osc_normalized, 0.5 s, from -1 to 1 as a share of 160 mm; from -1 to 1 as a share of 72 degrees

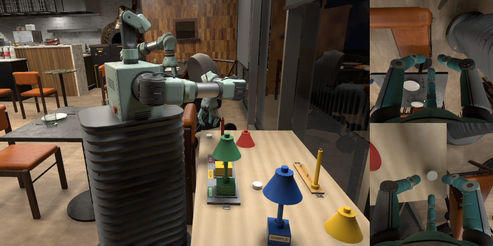R 447 77 92, -1 -1 -100, -37 93 0, 51, tips 0 -34 146, 29 16 147, -29 17 147. L 354 380 288, 0 0 -100, -2 -100 0, 29, tips 0 23 146, 20 -11 146, -19 -11 146. Base. Camera -249 -1108 559, 40 86 -32, 90 -43 -3

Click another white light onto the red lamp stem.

[0.009, 0.024, -0.120, 0.000, 0.000, 0.000, 0.28, 0.000, 0.000, 0.000, 0.000, 0.000, 0.000, 0.000, 0.000, 0.000, 0.000, 0.000, 0.000, 0.000, 0.000, 0.000, 0.59, 0.000, 0.000, 0.000, 0.000, 0.000, 0.000, 0.000, 0.000, 0.000, 0.000, 0.000, 0.000]
